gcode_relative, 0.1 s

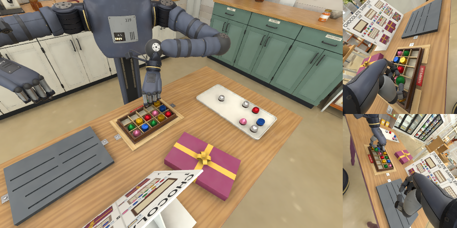R 501 -300 179, 0 0 -100, 50 87 0, 0, tips 17 35 107, 18 58 108, 7 43 74, -10 40 66, -21 39 60. L 446 31 38, 0 0 -100, -92 39 0, 13, tips 17 -27 106, 18 -66 108, 6 -44 67, -10 -41 59, -21 -41 54. Base. Camera 966 -67 515, -64 26 -72, 33 94 4

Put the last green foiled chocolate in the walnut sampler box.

T1 G91 G1 X0.0 Y0.0 Z0.0 A0.0 B0.0 C0.0 S1.0
T2 G91 G1 X0.0 Y0.0 Z0.0 A0.0 B0.0 C0.0 S9.8
